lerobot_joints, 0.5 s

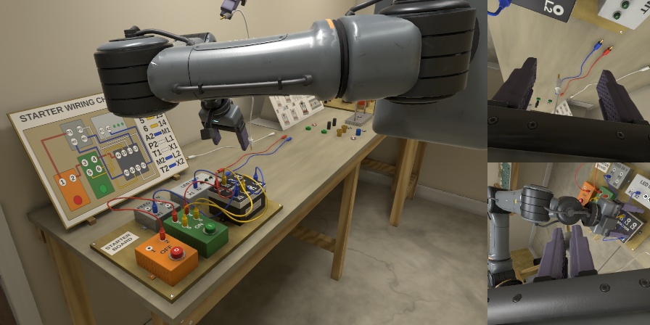R joints 121 52 -95 102 -52 48 -36, 487 -107 1322, 0 77 -64, 43 -58 -69, 10. L joints 83 25 -90 102 -59 1 76, 452 -51 1001, 0 -50 -87, 100 0 0, 75. Torso joints 613. Base. Camera 33 709 1353, 40 -81 -43, -89 -45 0
{"right_j1.pos": 121.2, "right_j2.pos": 52.1, "right_j3.pos": -95.2, "right_j4.pos": 101.9, "right_j5.pos": -51.7, "right_j6.pos": 47.5, "right_j7.pos": -36.2, "right_grip.pos": 11, "left_j1.pos": 83.2, "left_j2.pos": 25.1, "left_j3.pos": -89.7, "left_j4.pos": 102.2, "left_j5.pos": -59.5, "left_j6.pos": 0.6, "left_j7.pos": 75.8, "left_grip.pos": 80, "t1.pos": 613.5, "forward.pos": 0.0, "left.pos": 0.0, "turn_left.pos": 0.0}

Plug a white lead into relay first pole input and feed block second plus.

{"right_j1.pos": 121.2, "right_j2.pos": 52.1, "right_j3.pos": -95.3, "right_j4.pos": 101.9, "right_j5.pos": -51.7, "right_j6.pos": 47.5, "right_j7.pos": -36.2, "right_grip.pos": 0, "left_j1.pos": 83.2, "left_j2.pos": 25.1, "left_j3.pos": -89.7, "left_j4.pos": 102.2, "left_j5.pos": -59.5, "left_j6.pos": 0.6, "left_j7.pos": 75.8, "left_grip.pos": 80, "t1.pos": 613.5, "forward.pos": 0.0, "left.pos": 0.0, "turn_left.pos": 0.0}
